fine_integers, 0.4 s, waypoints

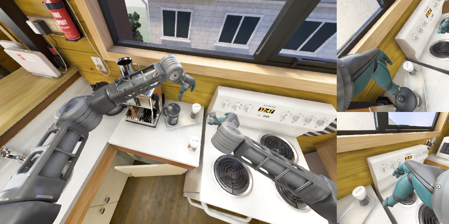R 583 -127 237, 49 29 -82, 63 -77 11, 84, tips 15 -3 124, 21 96 125, 4 96 125, -12 97 122. L 666 60 273, -1 0 -100, -87 49 1, 55, tips 15 1 124, 15 -95 125, 6 -43 74, -10 -40 66. Base. Camera 229 22 713, 55 17 -82, 30 -95 0
58280,-12718,23673,-27224,-10252,-8897,8393,1503,-273,12428,2098,9609,12492,406,9631,12525,-1241,9713,12161,66636,6013,27334,15794,-27107,-62,5550,1519,141,12417,1513,-9471,12525,616,-4347,7424,-991,-4025,6580,0,0,0

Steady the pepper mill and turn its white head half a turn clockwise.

65855,-5393,11338,-26472,-5805,-12088,8420,1516,-296,12424,2093,9612,12489,404,9647,12525,-1248,9727,12167,72582,-1947,19223,12004,-29002,-15,5604,1516,179,12410,1525,-9497,12506,616,-4328,7430,-979,-4028,6620,-20,1,0
